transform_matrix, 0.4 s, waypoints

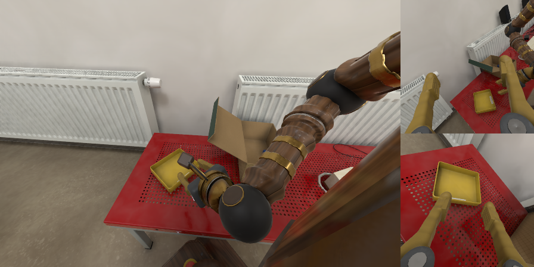R 338 -191 132, 81 -16 -56, -7 -98 18, 53. L 411 56 462, 10 -99 -7, -99 -9 -7, 100. Head -40 38. Camera 149 -56 456, 59 -51 -62, -64 -76 1
right matrix: 0.581 -0.072 0.811 0.338 0.103 -0.982 -0.160 -0.191 0.807 0.177 -0.563 0.132; gripper: 0.053
left matrix: -0.066 -0.993 0.095 0.411 -0.076 -0.090 -0.993 0.056 0.995 -0.073 -0.069 0.462; gripper: 0.100
head: -0.700 0.660

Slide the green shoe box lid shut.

right matrix: 0.506 -0.214 0.835 0.324 0.207 -0.910 -0.359 -0.268 0.837 0.355 -0.417 0.168
left matrix: -0.067 -0.993 0.096 0.411 -0.077 -0.090 -0.993 0.056 0.995 -0.074 -0.070 0.462
head: -0.703 0.660
